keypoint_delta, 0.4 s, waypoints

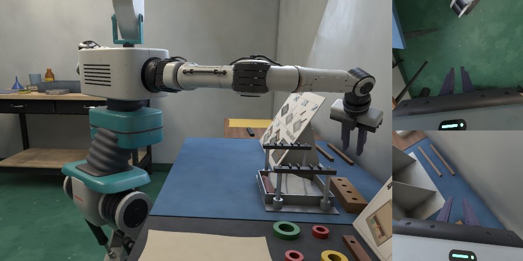R 500 269 918, 28 84 46, 67 18 -72, 32. L -277 250 1513, -5 97 24, -98 0 -18, 19. Base. Camera 1180, 0 23 97, 100 0 0

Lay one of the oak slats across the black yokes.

R532564580479467539504458572
